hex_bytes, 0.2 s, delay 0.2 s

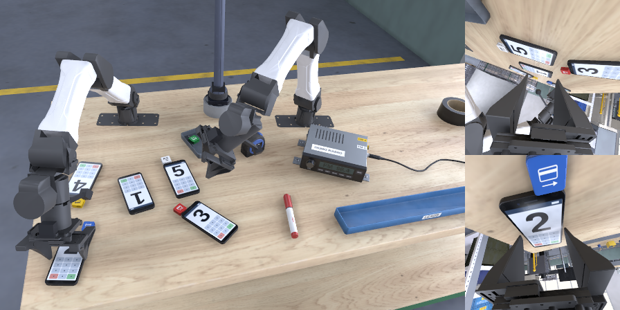R -328 748 484, 2 88 -47, 100 -1 2, 75. L -26 685 719, -71 70 -6, 27 19 -94, 50. Camera 765, 4 66 75, 100 -6 0

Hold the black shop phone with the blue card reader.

80080080080080080000180080080080080080056C
